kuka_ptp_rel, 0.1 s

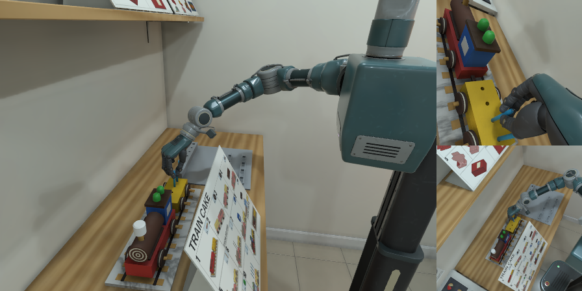R joints 78 38 -102 86 88 -29 -11, 595 -34 120, 4 6 -100, 55 83 8, 0, tips 15 38 124, 23 54 125, 7 51 125, -10 41 62, -21 40 56. Torso joints 802. Base. Camera 191 674 615, 29 -86 -43, -94 -33 3

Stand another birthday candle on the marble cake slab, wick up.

PTP_REL {A1 -0.39, A2 -0.17, A3 0.06, A4 -0.41, A5 0.07, A6 0.21, A7 -0.37}
GRIP(0.4)
